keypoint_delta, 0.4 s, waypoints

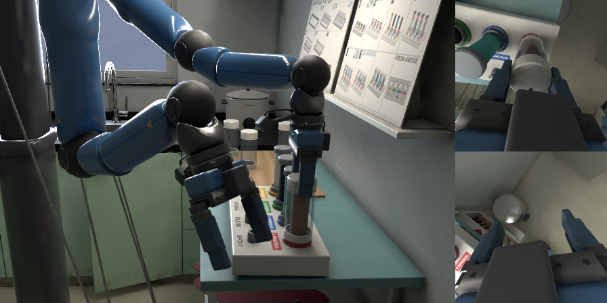R 29 308 546, 36 88 -30, -63 0 -78, 94. L 159 304 793, 0 100 0, 2 0 -100, 60. Base. Camera 486, 1 28 96, 100 -2 0

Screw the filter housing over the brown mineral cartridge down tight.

R500500500 L500500500448500531553500469 B500499500
